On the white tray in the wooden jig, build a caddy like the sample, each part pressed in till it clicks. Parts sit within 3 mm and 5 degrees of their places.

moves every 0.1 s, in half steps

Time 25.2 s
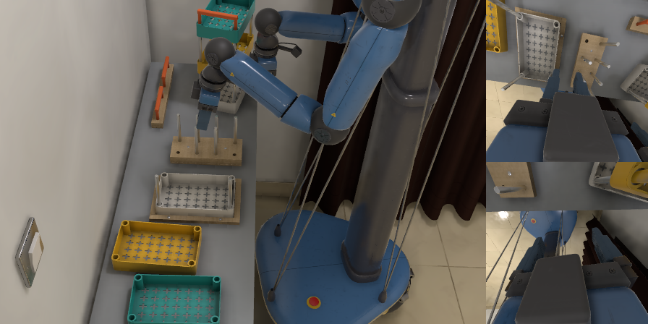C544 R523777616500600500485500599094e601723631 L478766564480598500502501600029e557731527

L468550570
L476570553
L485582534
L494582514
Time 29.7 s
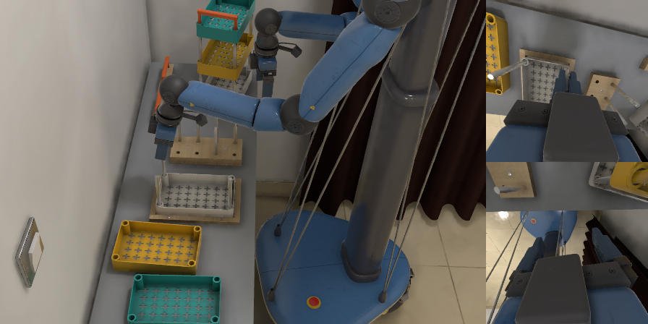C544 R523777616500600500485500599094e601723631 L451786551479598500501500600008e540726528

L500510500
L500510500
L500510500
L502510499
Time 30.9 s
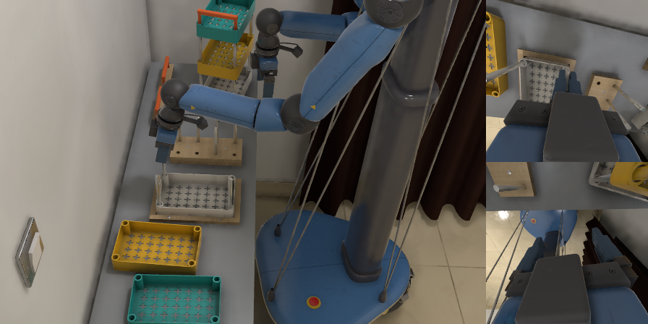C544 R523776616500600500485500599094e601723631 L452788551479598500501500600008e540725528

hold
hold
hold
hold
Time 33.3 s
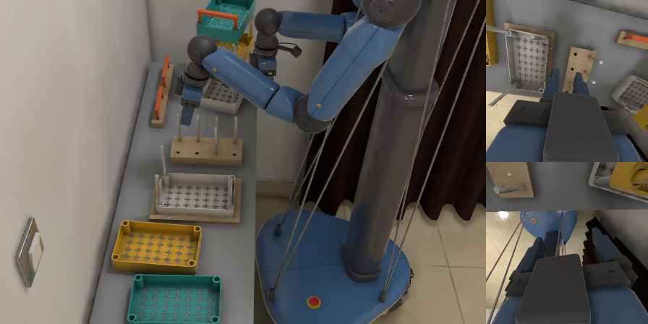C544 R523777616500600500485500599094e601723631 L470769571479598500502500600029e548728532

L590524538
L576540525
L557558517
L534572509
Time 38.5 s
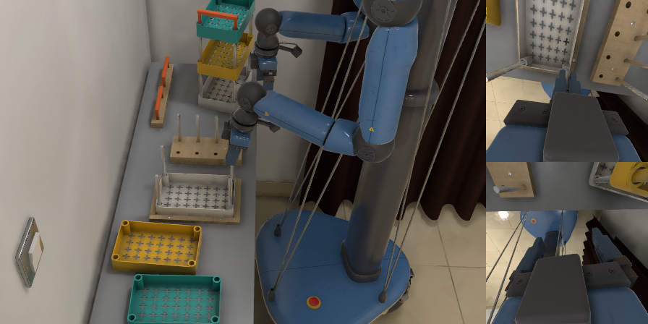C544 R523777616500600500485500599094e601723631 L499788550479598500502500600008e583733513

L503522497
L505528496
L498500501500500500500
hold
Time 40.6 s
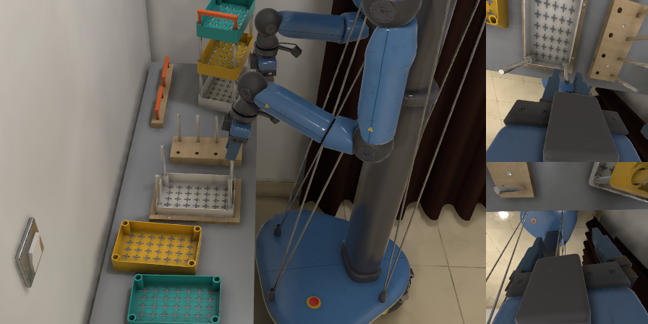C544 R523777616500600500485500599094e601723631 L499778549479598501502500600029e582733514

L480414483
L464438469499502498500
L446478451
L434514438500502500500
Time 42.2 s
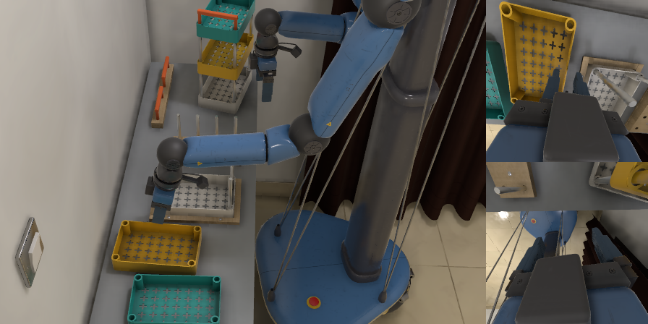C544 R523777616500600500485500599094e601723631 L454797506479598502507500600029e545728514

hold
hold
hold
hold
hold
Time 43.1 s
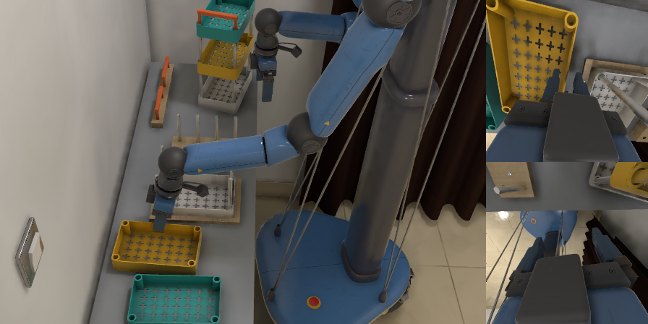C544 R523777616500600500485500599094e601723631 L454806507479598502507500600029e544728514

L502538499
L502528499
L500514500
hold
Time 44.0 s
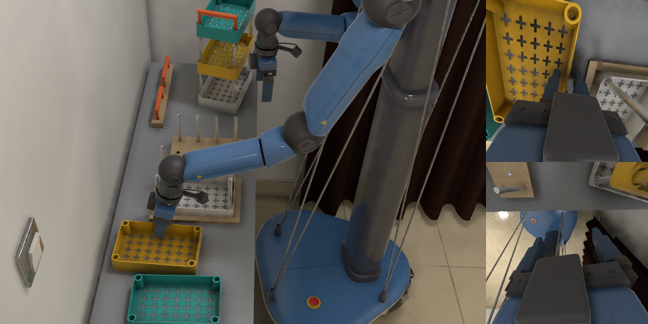C544 R523777616500600500485500599094e601723631 L454811507480598501507500600029e541727513

hold
hold
hold
hold
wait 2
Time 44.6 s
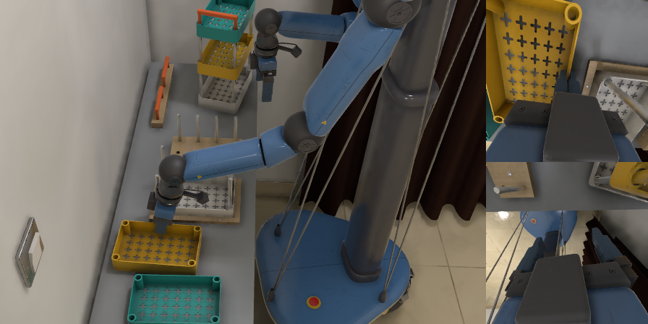C544 R523777616500600500485500599094e601723631 L454811507479598501507500600006e541727513

L500484500
L500466500
L500440500
L500416500500498500500
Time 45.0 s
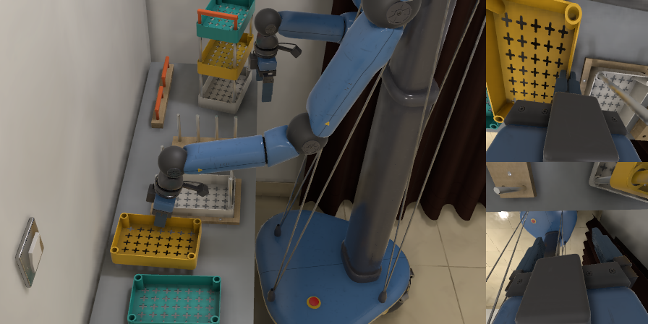C544 R523777616500600500485500599094e601723631 L454801507479598502507500600006e544728514

L500402500
L501398502
L503400512498498501500
L512406526
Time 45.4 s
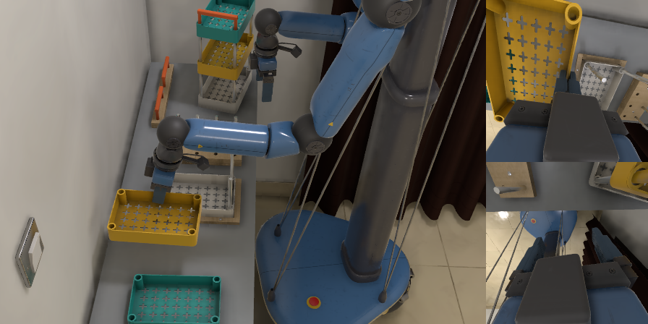C544 R523777616500600500485500599094e601723631 L455779508479598501505501600006e547729514

L523424550
L533444569499498498500
L539466584
L543482589
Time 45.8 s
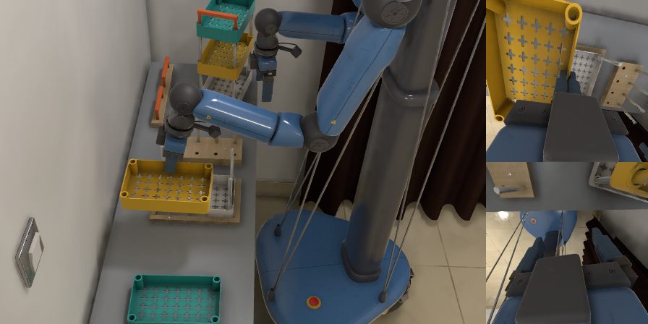C544 R523777616500600500485500599094e601723631 L462769524479598500504501600006e551730518

L544492591500498500500
L544494593
L544494591
L540498586500500500500
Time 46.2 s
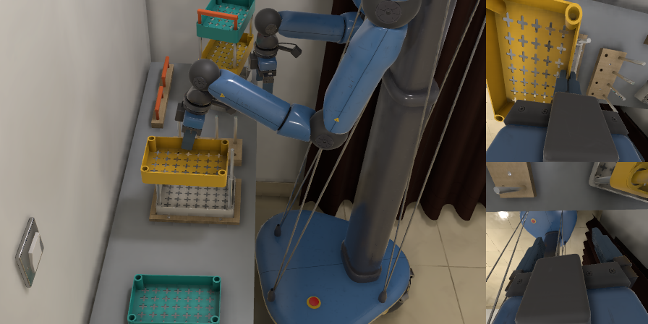C544 R523777616500600500485500599094e601723631 L472767544479598499503501600006e557732522

L531508568
L521516544500498500500
L510518520
L502512506
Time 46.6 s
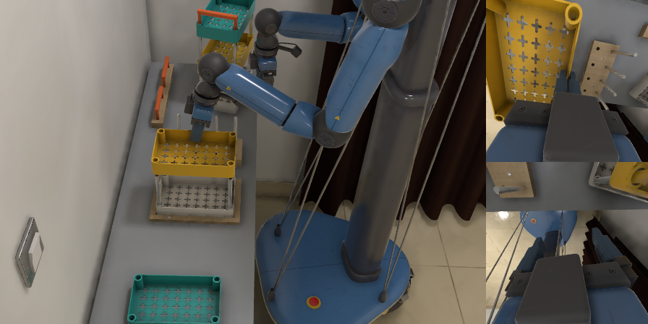C544 R523777616500600500485500599094e601723631 L475770553479598499502502600006e559732524

hold
L499500498
hold
hold
hold
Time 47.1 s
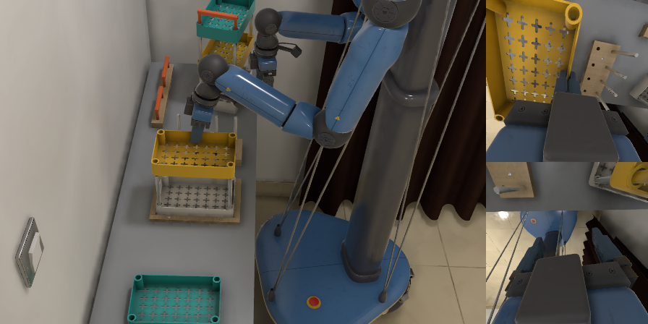C544 R523777616500600500485500599094e601723631 L475771553479598499502501600006e559732524

L500502500
L501506498
L501508498
L500508500
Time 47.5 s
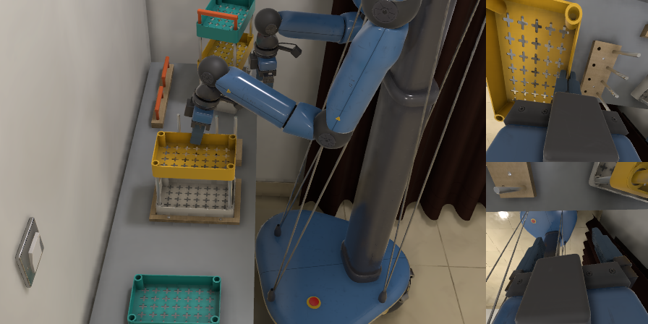C544 R523777616500600500485500599094e601723631 L475772552479598499502501600006e560732523

L500510500
L500510500
L500510500
L500510500
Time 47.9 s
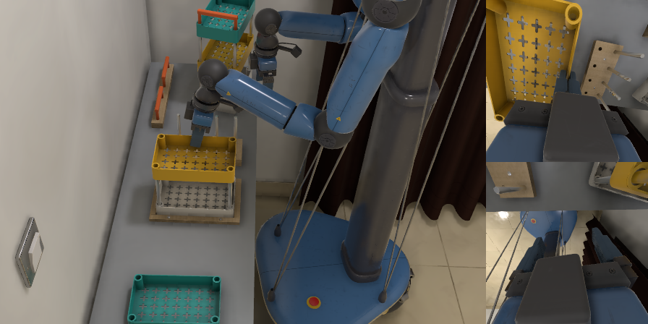C544 R523777616500600500485500599094e601723631 L475775552479598499502501600006e560732523

L500510500
L502510499
L502506499
L500502500
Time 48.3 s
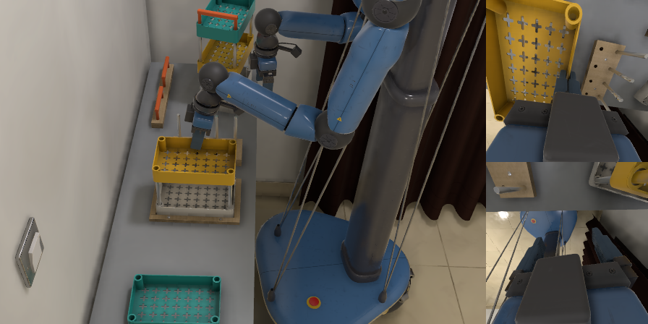C544 R523777616500600500485500599094e601723631 L475776552479598499502502600006e561732523

hold
hold
L500500500500500500516
hold
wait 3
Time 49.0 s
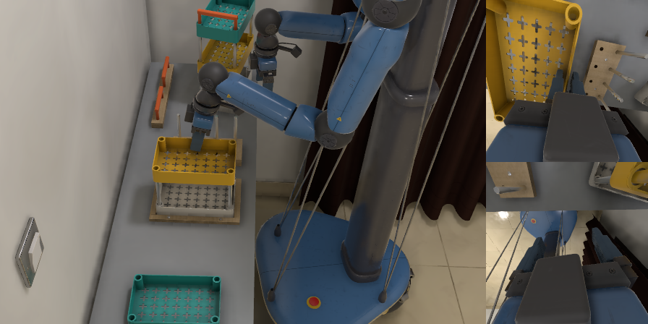C544 R523777616500600500485500599094e601723631 L475777552479598499502502600022e561732523

hold
L500486500
L500464500
L499448496
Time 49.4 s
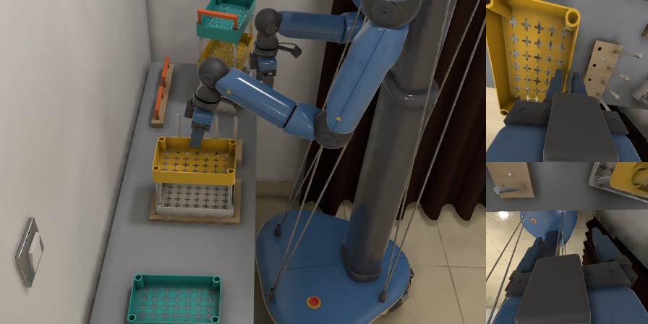C544 R523777616500600500485500599094e601723631 L475771552479598499502502600022e560732523

L499442490
L497450476
L496470457502502499500
L494498445
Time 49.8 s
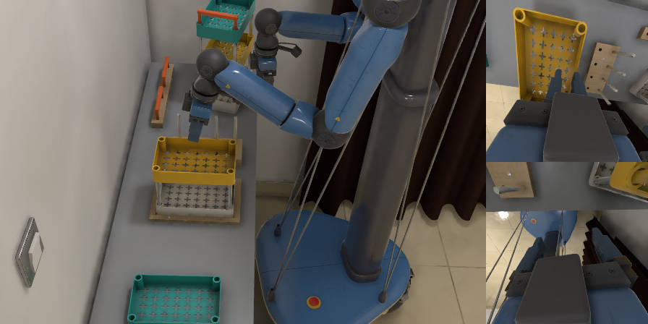C544 R523777617500600500485500599094e601723631 L475763545479598500503501600022e559732523

L493526442
L495546454
L496556472
L498552486500500500500
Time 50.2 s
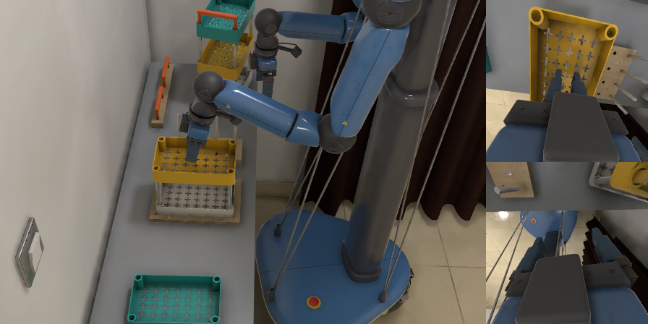C544 R523777616500600500485500599094e601723631 L474773537479598500503500600022e562733520

L499538496
L500524500
hold
hold
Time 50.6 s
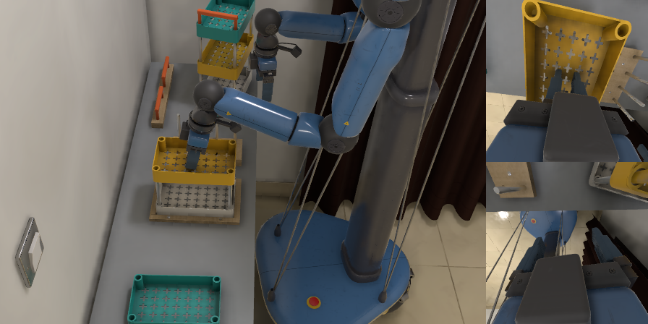C544 R523777616500600500485500599094e601723631 L474778537479598500503500600022e563733520

hold
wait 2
L500504500
L500508500
L502510499
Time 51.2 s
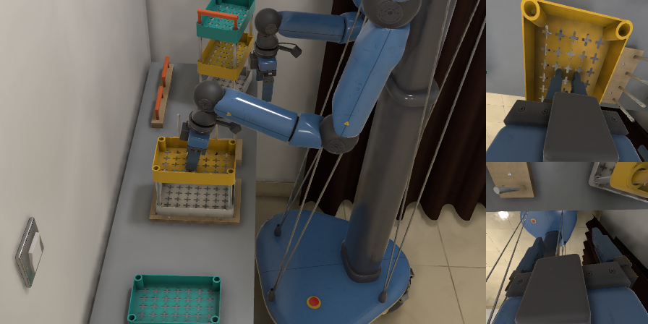C544 R523777616500600500485500599094e601723631 L474778537479598500503500600022e563733520

L502510499
L504514499
L504518499
L504522499
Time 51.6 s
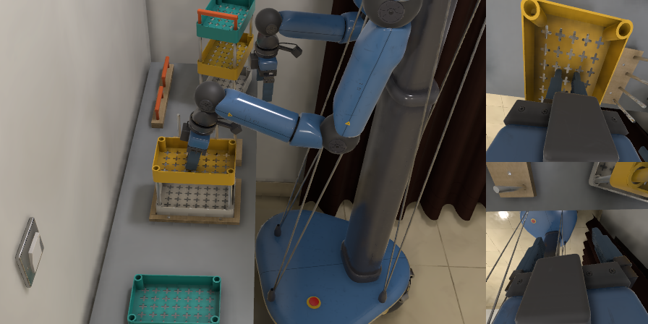C544 R523777616500600500485500599094e601723631 L474778537478598500503500600022e563733520

L506528498
L506532498
L508536498
L508540498
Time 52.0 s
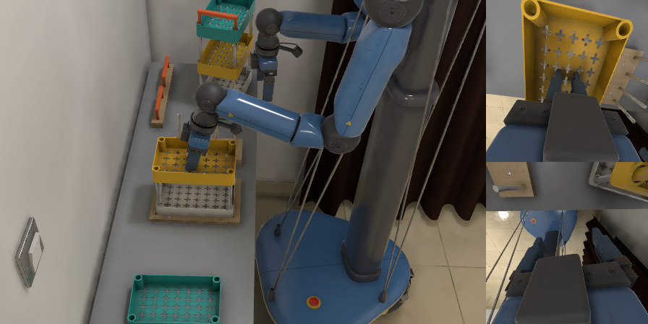C544 R523777617500600500485500599094e601723631 L474779537478597501503500600022e564733519

L510544499
L498502499499500498500
hold
hold
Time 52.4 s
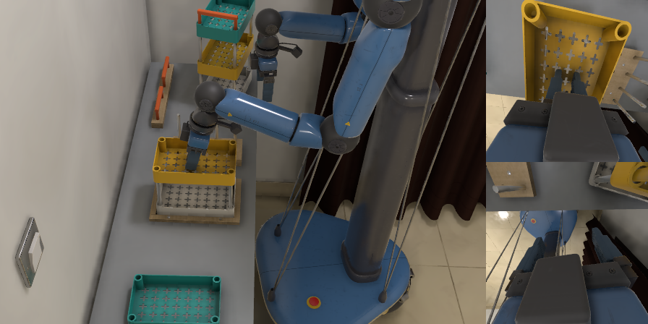C544 R523777616500600500485500599094e601723631 L473779536478598500503500600022e563733520

hold
L502502501
hold
hold
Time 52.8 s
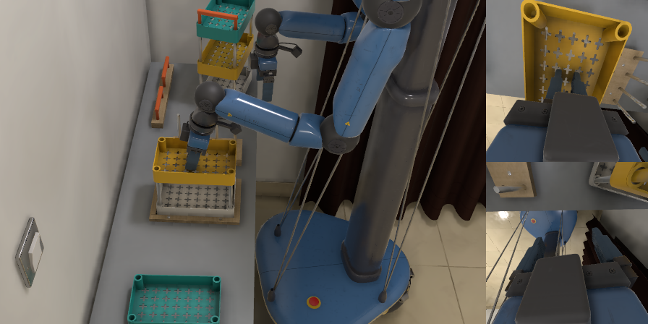C544 R523777616500600500485500599094e601723631 L473779537478598500503500600022e563733520

R493500498500500500460 L502498499501500498500
R472498490501500502460 L502474499
R446492479499498504460 L500442500
R424488470498496507500 L499420496499498504500
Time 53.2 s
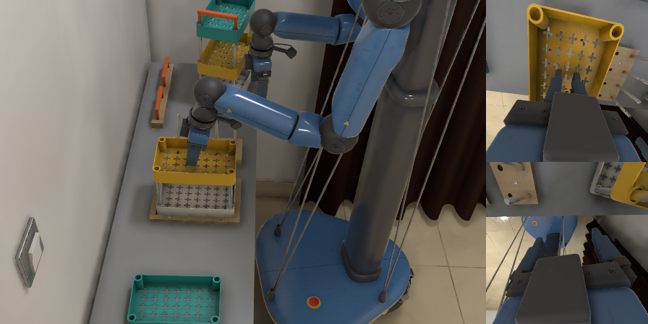C544 R517776614498600500484500599085e595726631 L474773537479598501503500600022e562733520

R413488465498496507460 L499414488500498508500
R408486465498498507460 L502432466500500508500
R408486463498498507473 L503456441500500508500
R408486463498496507500 L506492421500498508500
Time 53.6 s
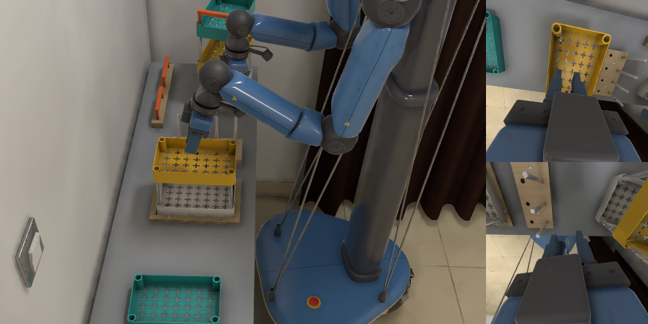C544 R497773606493600498482501598030e576732628 L474758529473596501502500600022e563733519

R410486462500496508500 L508522408499498511500
R410486464500498508500 L510540405500498513500
R408486465498498509500 L510544407500500513500
R409494466498496507500 L510546407499500511500
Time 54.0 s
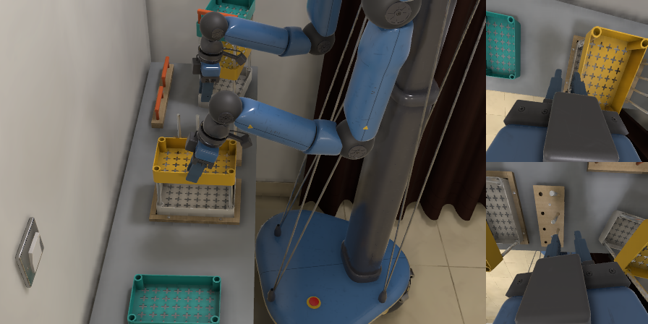C544 R477770597488599498480500598030e557734623 L476765509465594501502499600022e573734517

R413508467498496507500 L508546408499498511500
R427536472498496509500 L508546408500498513500
R446560479498498509500 L509544410499498511500
R469572486498498507500 L507536425498498509500
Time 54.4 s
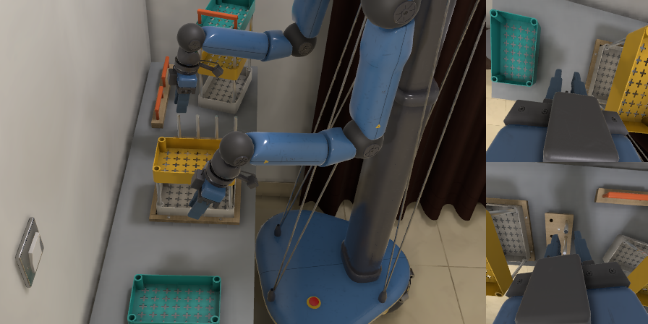C544 R460777591483598496477500597030e545732619 L478775489457590501501500600022e577734517

R486576496498498507500 L505526446500498506500
R498570501 L504514472
R502556501 L502504491499500502500
R502532501
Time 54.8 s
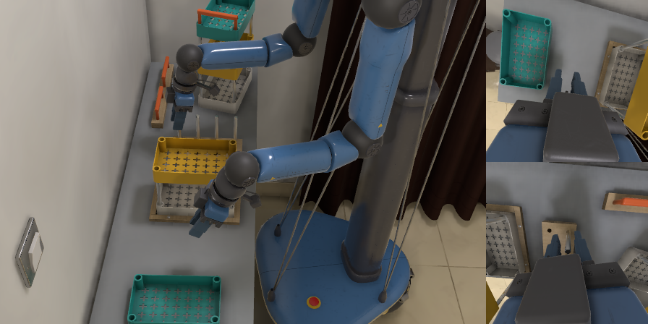C544 R458792590480598495476500597030e546732619 L479778481454589500500500600022e577734517

hold
hold
hold
hold
R500500500500498500470
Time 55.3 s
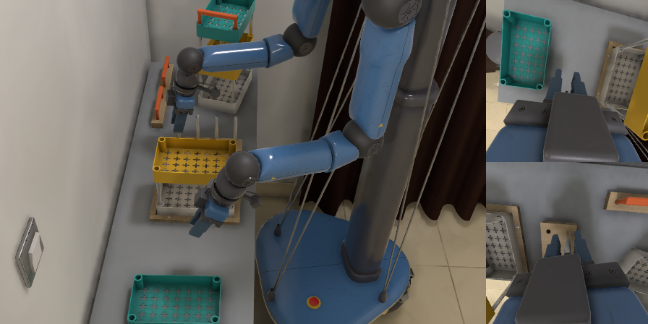C544 R459793590480598495476500597030e546733619 L479778481454589500500500600022e577734518

hold
hold
hold
hold
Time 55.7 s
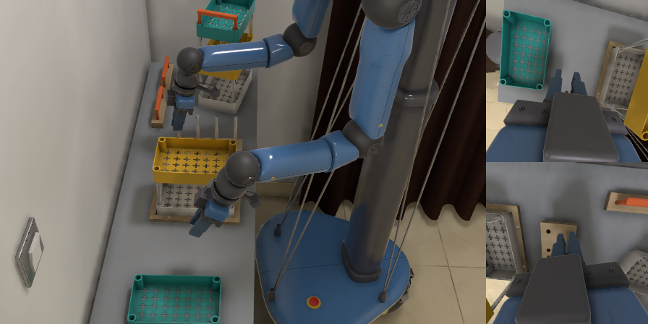C544 R459793590480598495476500597009e546733619 L479778481454589500500500600022e577734518

hold
R500486500
R500462500
R500436500
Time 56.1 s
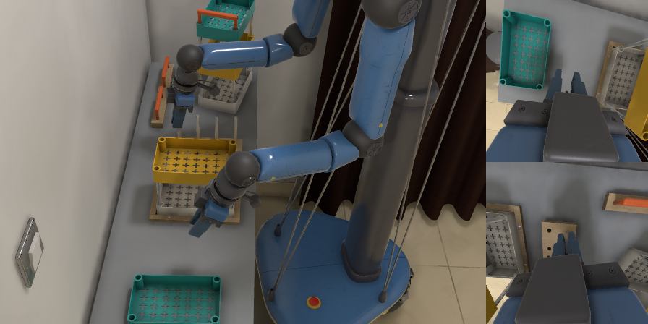C544 R459789590480598495476500597009e546733619 L479778481454589500500500600022e577734518

R500416500
R501402498
R500396492
R497398476
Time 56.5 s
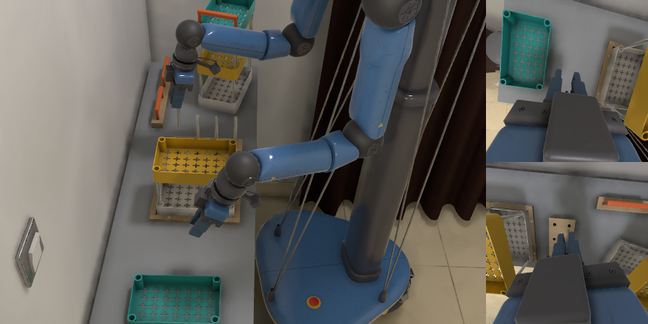C544 R459769589480598495476500597009e544732618 L479778481454589500500500600022e577734518

R493406454
R490424432
R488444412500500500500
R487458400
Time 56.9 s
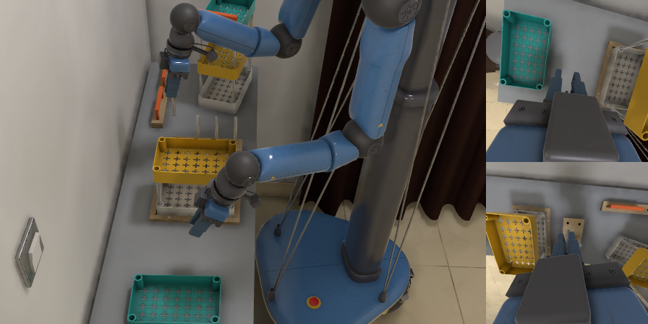C544 R457752575480598495476500597009e533729610 L479778482454589500500500600022e577734518

R486466398
R488470397
R488470395
R486470396
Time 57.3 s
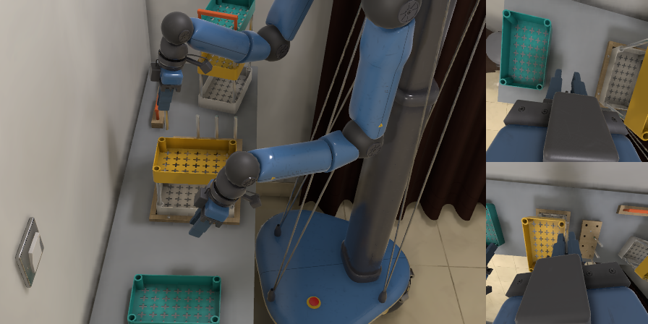C544 R454745552480598495476500597009e524723598 L479778481454589500500500600022e577734518

R486470398
R487476400
R488484403
R491506421
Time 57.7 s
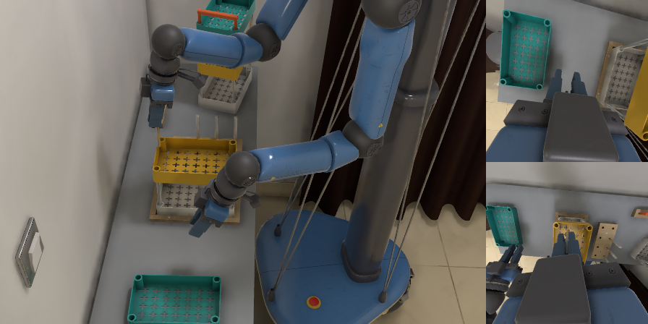C544 R452740533480598495476500597009e517713584 L479778481454589500500500600022e577734518

R495538449
R497548476
R498532494
R499516502
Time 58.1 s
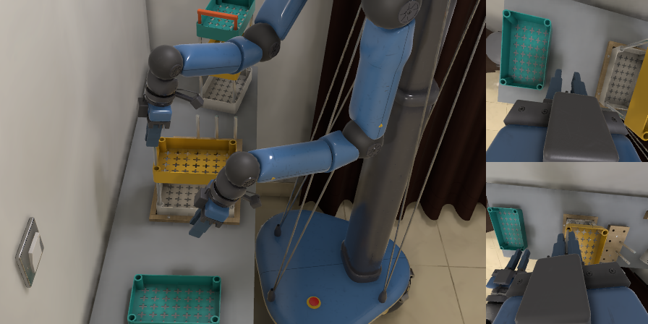C544 R451748523480598495476500597009e517711581 L479778481454589500500500600022e577734518

hold
hold
hold
hold
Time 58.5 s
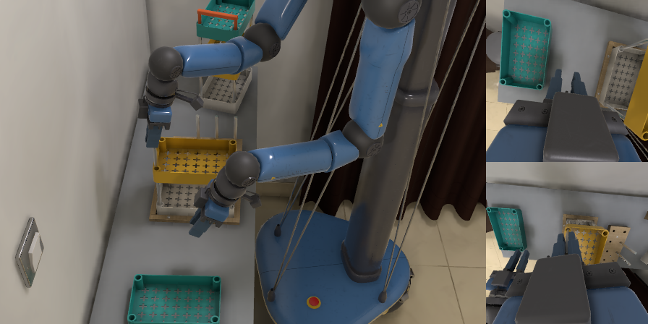C544 R451748523480598495476500597009e517711581 L479778481454589500500500600022e577734518

hold
hold
R500502500
R499506498
R499508498
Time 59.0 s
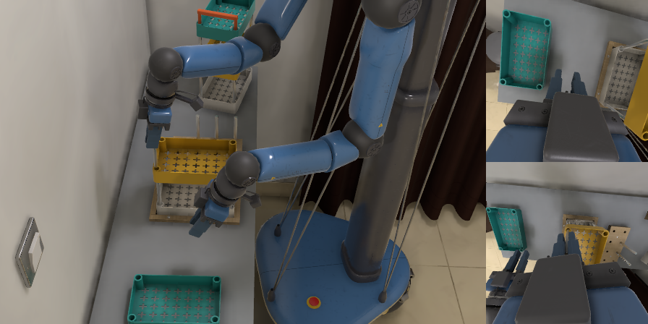C544 R451749523480598495476500597009e517711581 L479778481454589500500500600022e577734518

R500508500
R502510501
R500510500
R500510500
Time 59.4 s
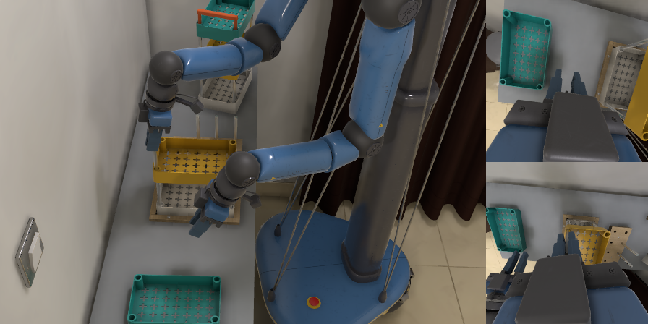C544 R451751523480598495476500597009e518712581 L479778481454589500500500600022e577734518

R500510500
R500510500
R500510500
R502510501
